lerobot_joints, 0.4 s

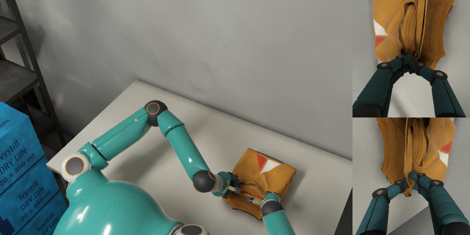R joints 94 125 -73 141 83 -32 36, 453 -314 94, 60 28 -75, 73 18 65, 0, tips 0 -10 145, 12 2 147, -12 4 147. L joints 140 16 -88 105 -114 87 -54, 441 -171 96, 65 -11 -75, -76 -10 -64, 0, tips 0 5 144, 12 -4 146, -12 -5 147. Torso joints 351. Camera -362 -589 1327, 55 46 -70, 60 -80 -5
{"right_j1.pos": 93.8, "right_j2.pos": 125.0, "right_j3.pos": -72.8, "right_j4.pos": 141.0, "right_j5.pos": 82.5, "right_j6.pos": -31.6, "right_j7.pos": 35.8, "right_grip.pos": 0, "right_thumb_x.pos": 0.0, "right_thumb_y.pos": -10.0, "right_thumb_z.pos": 144.6, "right_index_x.pos": 11.5, "right_index_y.pos": 2.3, "right_index_z.pos": 146.9, "right_middle_x.pos": -11.5, "right_middle_y.pos": 3.9, "right_middle_z.pos": 146.8, "left_j1.pos": 139.9, "left_j2.pos": 16.0, "left_j3.pos": -87.7, "left_j4.pos": 104.6, "left_j5.pos": -114.4, "left_j6.pos": 86.9, "left_j7.pos": -54.4, "left_grip.pos": 0, "left_thumb_x.pos": 0.0, "left_thumb_y.pos": 5.2, "left_thumb_z.pos": 144.3, "left_index_x.pos": 11.5, "left_index_y.pos": -3.6, "left_index_z.pos": 145.8, "left_middle_x.pos": -11.5, "left_middle_y.pos": -5.4, "left_middle_z.pos": 146.6, "t1.pos": 351.2}

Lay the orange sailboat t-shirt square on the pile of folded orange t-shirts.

{"right_j1.pos": 92.8, "right_j2.pos": 124.5, "right_j3.pos": -73.4, "right_j4.pos": 141.2, "right_j5.pos": 80.8, "right_j6.pos": -31.4, "right_j7.pos": 37.3, "right_grip.pos": 0, "right_thumb_x.pos": 0.0, "right_thumb_y.pos": 18.7, "right_thumb_z.pos": 127.0, "right_index_x.pos": 11.5, "right_index_y.pos": -22.0, "right_index_z.pos": 131.9, "right_middle_x.pos": -11.5, "right_middle_y.pos": -19.5, "right_middle_z.pos": 132.6, "left_j1.pos": 138.8, "left_j2.pos": 15.9, "left_j3.pos": -88.3, "left_j4.pos": 105.2, "left_j5.pos": -115.5, "left_j6.pos": 86.0, "left_j7.pos": -53.5, "left_grip.pos": 0, "left_thumb_x.pos": 0.0, "left_thumb_y.pos": -21.7, "left_thumb_z.pos": 126.7, "left_index_x.pos": 11.5, "left_index_y.pos": 17.5, "left_index_z.pos": 133.4, "left_middle_x.pos": -11.5, "left_middle_y.pos": 18.0, "left_middle_z.pos": 133.1, "t1.pos": 351.1}
